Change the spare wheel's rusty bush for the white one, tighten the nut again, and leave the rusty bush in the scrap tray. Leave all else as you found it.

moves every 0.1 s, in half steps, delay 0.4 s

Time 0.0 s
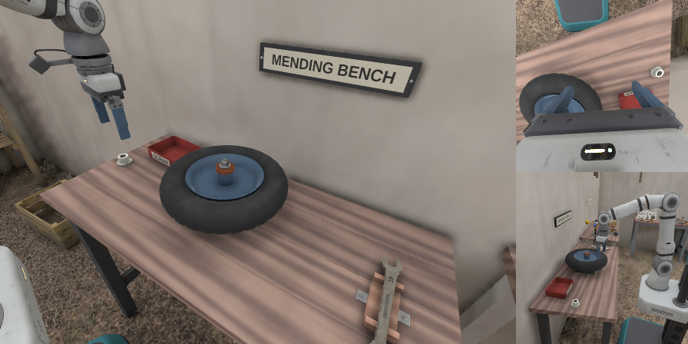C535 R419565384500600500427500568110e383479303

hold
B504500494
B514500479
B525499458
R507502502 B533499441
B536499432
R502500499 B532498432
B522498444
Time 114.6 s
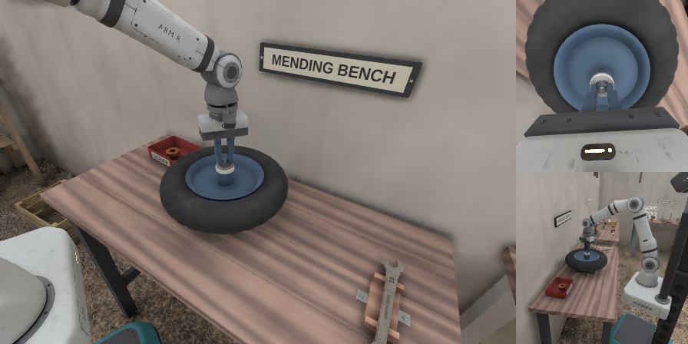C535 R484587385500600500403500474018e423487329

R500500500500622500500
R500500500500622500500
R500500500500622500500
R500500500500622500500
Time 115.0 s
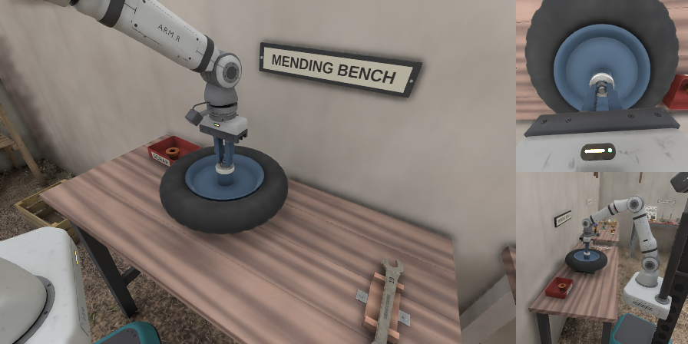C535 R484587385500600500419500559018e423487329

R500500500500622500500
R500500500500622500500
R500500500500620500500
R500500500500612500500
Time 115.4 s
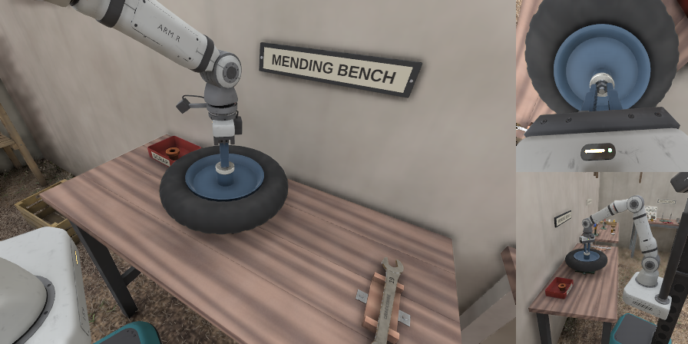C535 R484587385500600500495500600018e423487329

R500500500500598500500
R500500500500560500500
R500500500500522500500
hold
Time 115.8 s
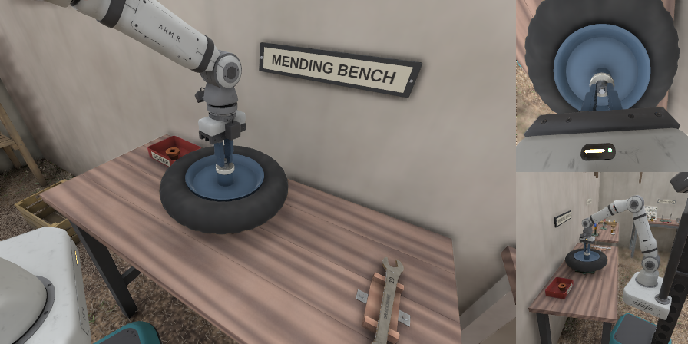C535 R484587385500600500573500568018e423487329

hold
hold
hold
hold
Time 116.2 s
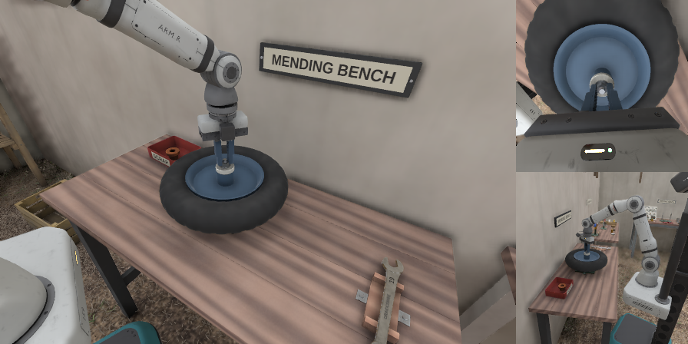C535 R484587385500600500592500538018e423487329

hold
R500502500500502500514
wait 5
R502486499
R502464499
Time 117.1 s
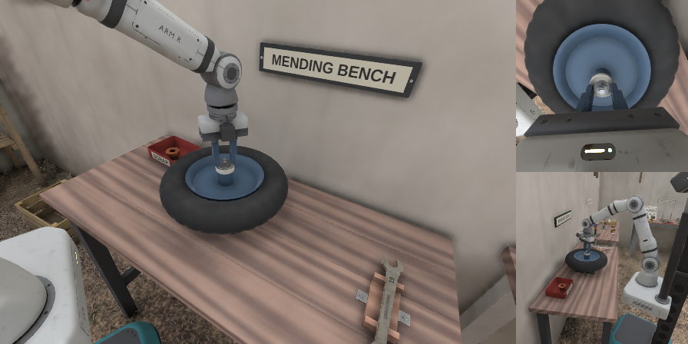C535 R484587385500600500593500538032e423487329

R518452485500506500503
R548456464500514500500
R578468444500522500504
R592482433500528500500
R598490427500530500503
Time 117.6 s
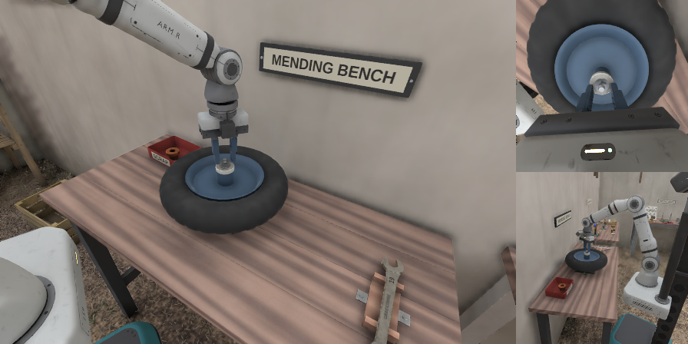C535 R484584385500600500593500537032e422486328

R600492426500528500500
R601492425500528500500
R600494426499530498500
R600498426499530498503
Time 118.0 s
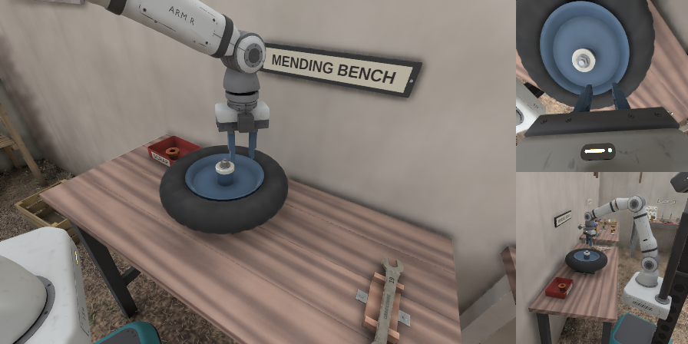C535 R498577375500600500597500523036e427487324

R600502426499528498500
R600506426499528498500
R598510427499530498500
R597520429500528500500
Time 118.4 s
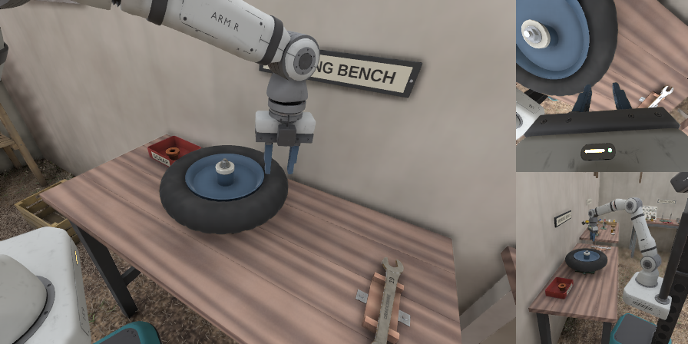C535 R519575359499600500600501502039e439491322

R595534430502528499500
R592548433500528497500
R588558436499526498500
R585566439499524498500
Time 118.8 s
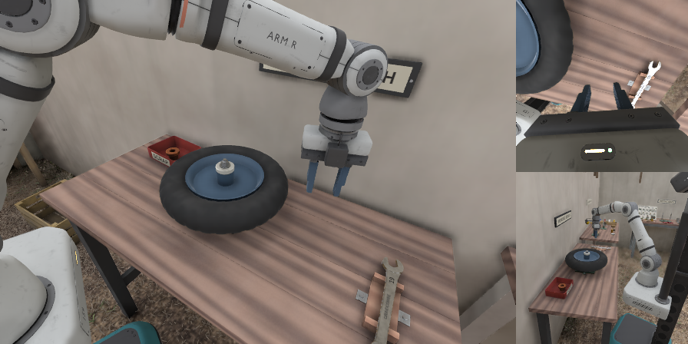C535 R541576344500600500598500480042e453500318

R582572442500522500500
R565572450500518500500
R546570464499514498500
R526558481500508497500
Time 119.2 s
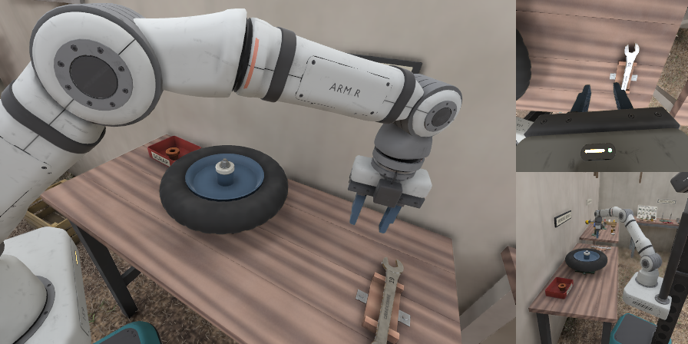C535 R560585329500600500592500461042e470515314

R510544494
R503526497
R500510500
hold
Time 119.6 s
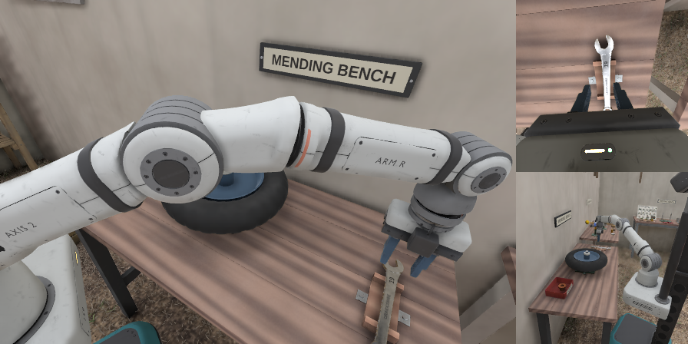C535 R574600319499600500586501449042e482535310

hold
R498500501
hold
hold
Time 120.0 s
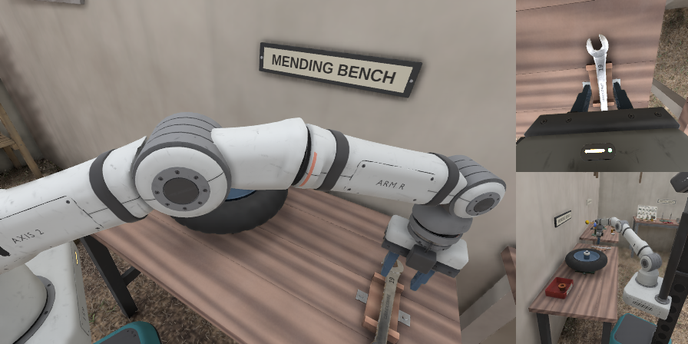C535 R576607318500600500585500448042e484538309

hold
R500520500500502500500
R500540497500502500495
R500550497
R500548497500502500490
R499542498
